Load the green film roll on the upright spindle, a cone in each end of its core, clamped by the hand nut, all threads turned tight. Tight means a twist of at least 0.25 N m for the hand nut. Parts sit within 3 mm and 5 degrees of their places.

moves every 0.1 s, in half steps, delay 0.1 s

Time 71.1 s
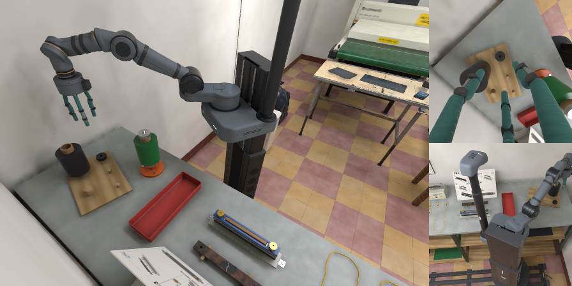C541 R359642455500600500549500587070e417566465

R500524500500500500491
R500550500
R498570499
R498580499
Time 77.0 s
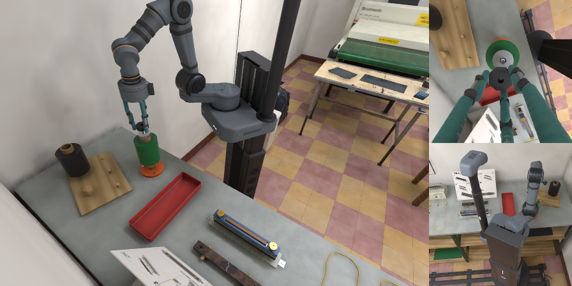C541 R428636435500600500528500596048e467534468

hold
R498502503
R498504508
R497504510
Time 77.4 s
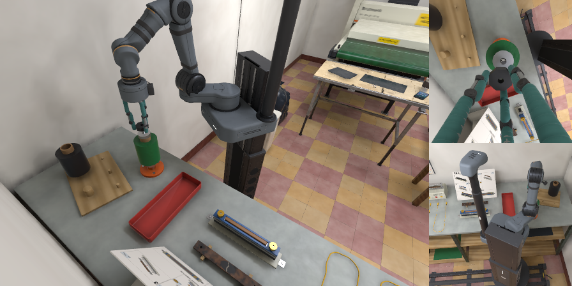C541 R428637436500600500528500596048e467534468

R497504510
R498506511
R498506511
R497506510
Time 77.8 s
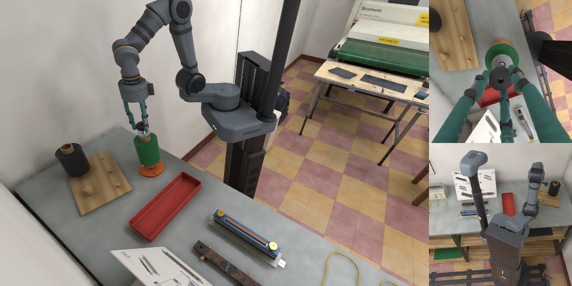C541 R427638438500600500528500596048e467534469

R498506508
R499508506
R499508506
R498508508
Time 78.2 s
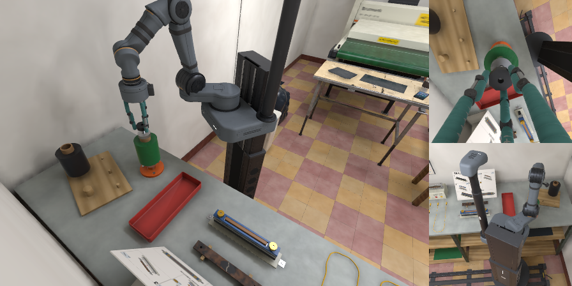C541 R426640439500600500528500596048e466535469

R498508508
R498508508
R498508508
R500508504
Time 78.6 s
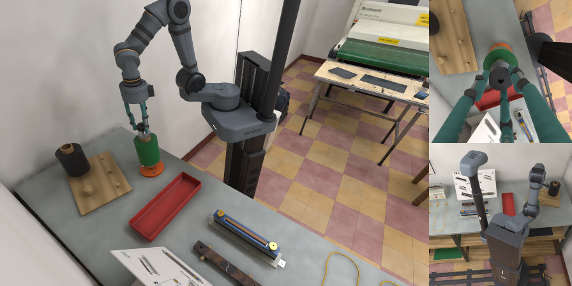C541 R426641441500600500528500596048e465535470

R500510500
R500512500
R502510501
R502508501
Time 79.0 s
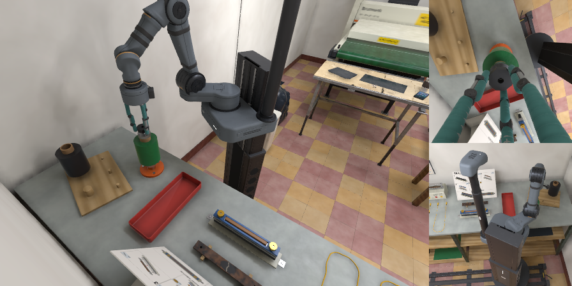C541 R426644441500600500528500596048e464535469

R500500500
R502500501
hold
hold
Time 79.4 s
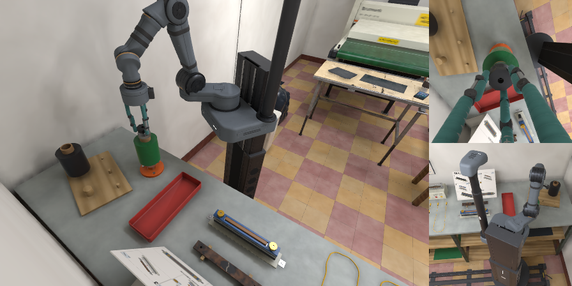C541 R426644441500600500528500596048e464535469

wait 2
R502500501500546500500
R502500501500592500500
R502500501500608500500
R502500501498610499500
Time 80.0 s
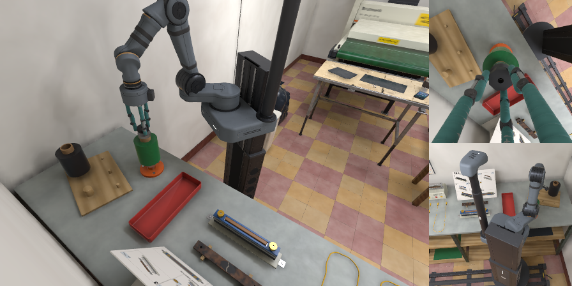C541 R426644441500600500558500581048e465535468

R503500499498610499500
R503500499499608502500
R503500499497608501500
R503500499497610501500
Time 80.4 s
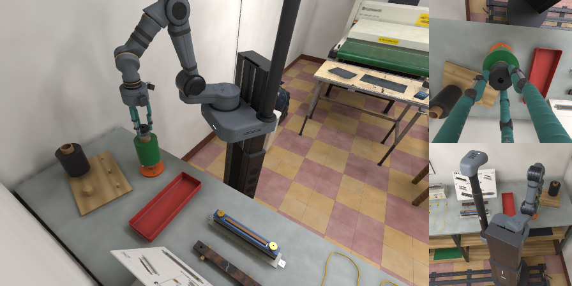C541 R425644441500600501599500512048e466535465

R503500499499610502500
R503500499499608502500
R503500499499608502500
R503500499499610502500
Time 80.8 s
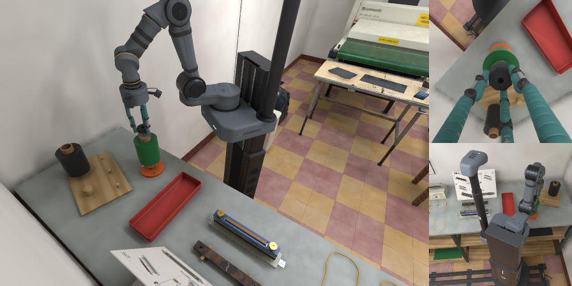C541 R426644442500600501576500435048e467534462

R503500499499610502500
R503500499499608502500
R503500499499608502500
R503500499499610502500
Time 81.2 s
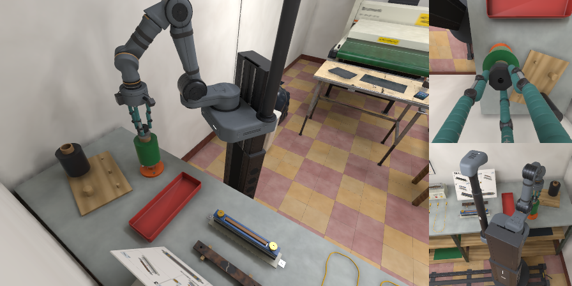C541 R426644442501600500504500400048e469534458

R503500499499610502500
R501500498499608502500
R501500498499608502500
R500500500499610502500
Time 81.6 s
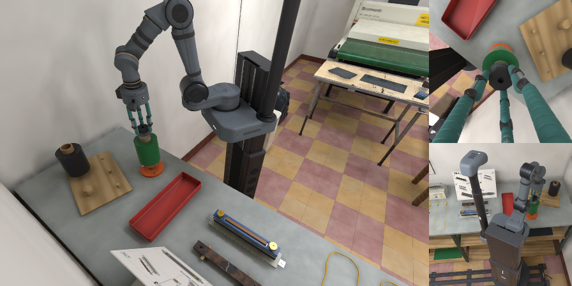C541 R426644441501600500436500423048e470534454

R500500500501610503500
R500500500501608503500
R500500500499608502500
R502500501500608500500
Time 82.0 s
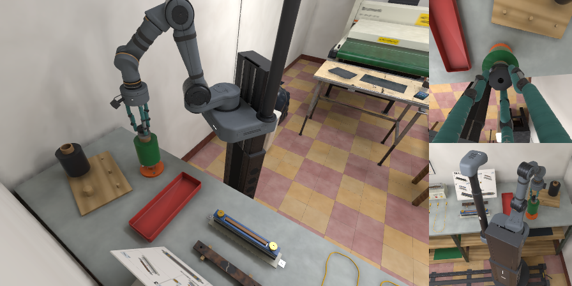C541 R426644441500600500400500506048e472535451

R502500501502608501500
R502500501502600501510
R501500503500562500500
hold
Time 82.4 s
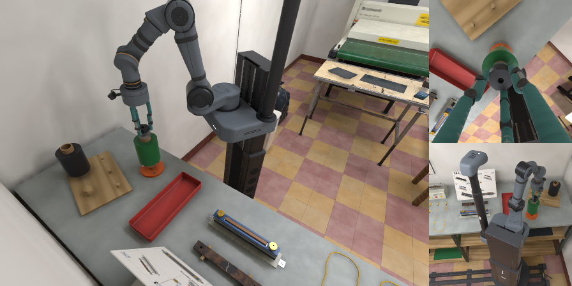C541 R426644441500600500435500576048e473535447

R499500502502502501500
R500500500502492501500
R501500498500454500500
R501500498500414500500
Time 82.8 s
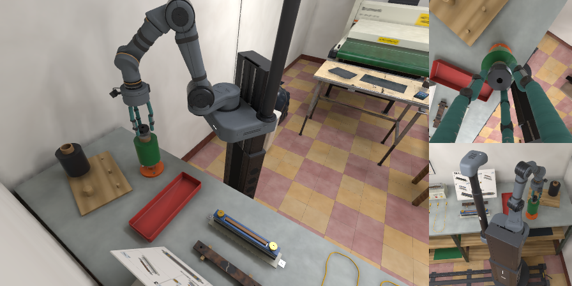C541 R426644442500600500440500580058e473535447

R497500501500398500500
R497500501500396500500
R500500500500396500500
R501500498500394500500
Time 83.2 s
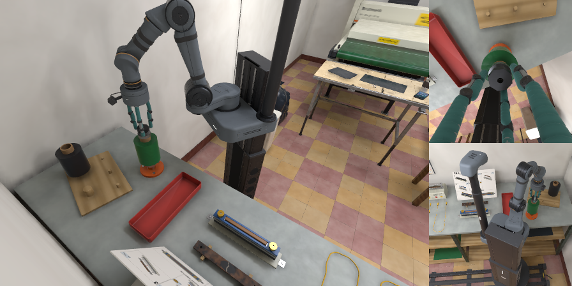C541 R426644441500600500402500521058e472535449

R500500500500394500500
R499500502500396500500
R500500500500396500500
R500500500500396500500
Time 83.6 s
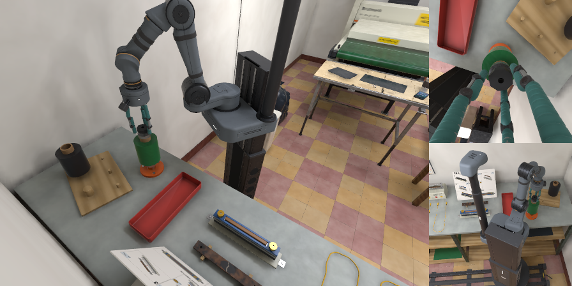C541 R426644441500600500417500444058e471534453

R500500500500396500500
R500500500499396497500
R500500500501396498500
R500500500500396500500
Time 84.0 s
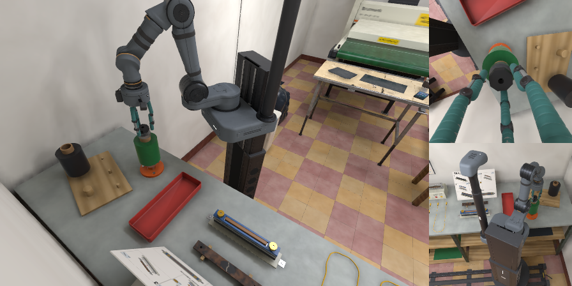C541 R426644441500600500483500402058e470534456

R500500500498394499500
R500500500498394499500
R500500500500396500500
R500500500500396500500
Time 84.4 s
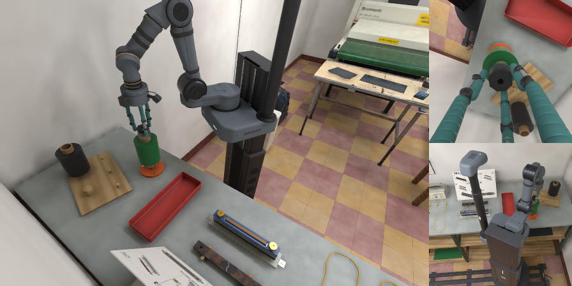C541 R426644441500600500559500420058e469534460

R500500500500396500500
R500500500500396500500
R500500500500394500500
R500500500501394498500
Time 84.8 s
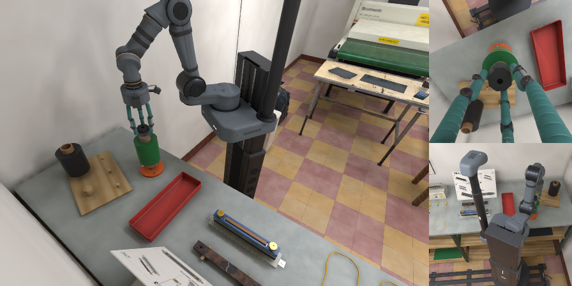C541 R426644441499600500597500477058e467534464

R500500500501396498500
R498500499500396500500
R500500500500396500500
R500500500500402500500
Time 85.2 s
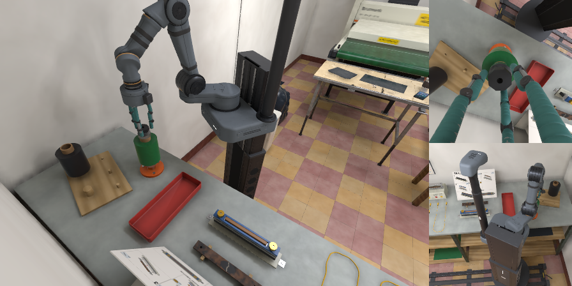C541 R426644441500600500584500554058e465535467

R500500500500440500500
hold
R500500500500498500500
R500500500500500500485
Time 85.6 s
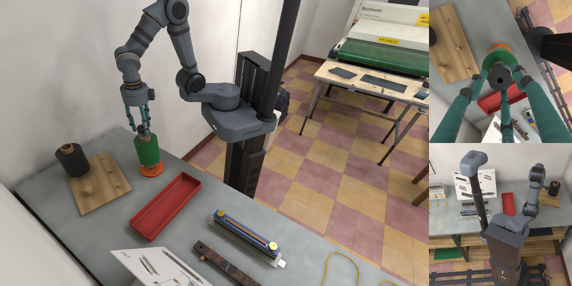C541 R426644441500600500541500591058e464535468

hold
hold
hold
hold
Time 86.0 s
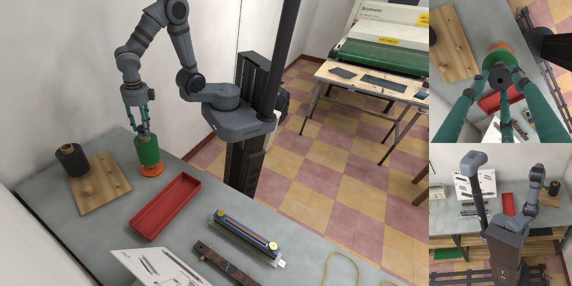C541 R426644442500600501541500591050e464535468

hold
hold
R501500498498500499493
R501500498498500499504
hold
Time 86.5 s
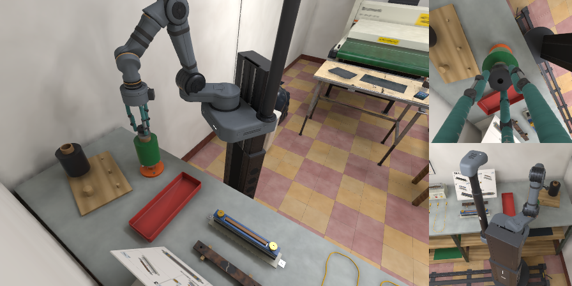C541 R426644442500600500541500591048e464535468

hold
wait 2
R502500497500546500500
R502500497498592499500
R501500498498608499500
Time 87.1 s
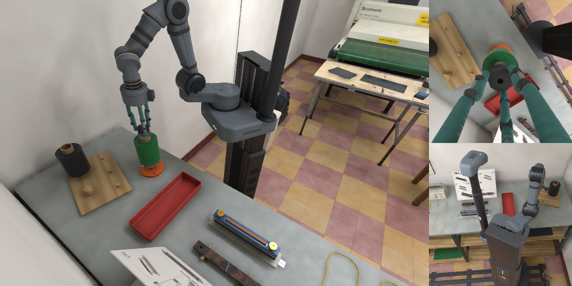C541 R426644442500600500561500579048e464535468

R501500498500610500500
R501500498497610501500
R501500498497608501500
R501500498500608500500
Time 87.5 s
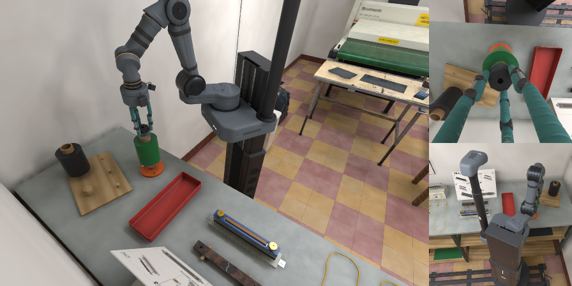C541 R426644442500600500600500508048e466535465

R501500498500608500500
R500500500499608502500
R500500500499608502500
R500500500497608501500
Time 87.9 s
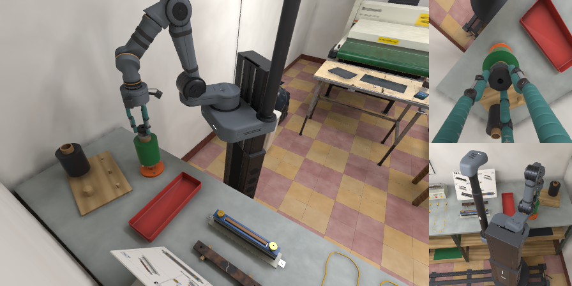C541 R426644441500600500573500432048e467534462

R500500500497608501500
R500500500500608500500
R502500501500608500500
R502500501499608502500
